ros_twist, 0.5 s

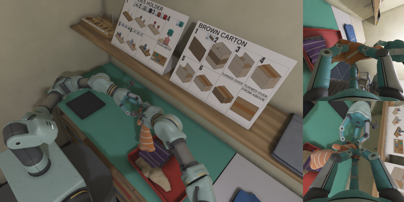R 462 -43 394, 32 78 -54, 89 -5 46, 1, tips 0 -5 148, 7 6 147, -8 9 148. L 492 12 336, 28 -91 -30, 23 -24 94, 30, tips 0 23 147, 20 -11 147, -20 -12 147. Base. Camera 47 -437 1043, 53 46 -71, 70 -71 6

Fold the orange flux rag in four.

right_twist: {linear: {x: 0.000, y: 0.000, z: 0.000}, angular: {x: 0.00, y: 0.00, z: 0.00}}
right_gripper: {position: 0.039}
right_thumb: {thumb_x: 0.000, thumb_y: 0.000, thumb_z: 0.000}
right_index: {index_x: 0.000, index_y: 0.000, index_z: 0.000}
right_middle: {middle_x: 0.000, middle_y: 0.000, middle_z: 0.000}
left_twist: {linear: {x: 0.000, y: 0.000, z: 0.000}, angular: {x: 0.00, y: 0.00, z: 0.00}}
left_gripper: {position: 0.034}
left_thumb: {thumb_x: 0.000, thumb_y: 0.006, thumb_z: 0.000}
left_index: {index_x: 0.005, index_y: -0.003, index_z: -0.001}
left_middle: {middle_x: -0.005, middle_y: -0.003, middle_z: 0.000}
cmd_vel: {linear: {x: 0.000, y: 0.000}, angular: {z: 0.000}}
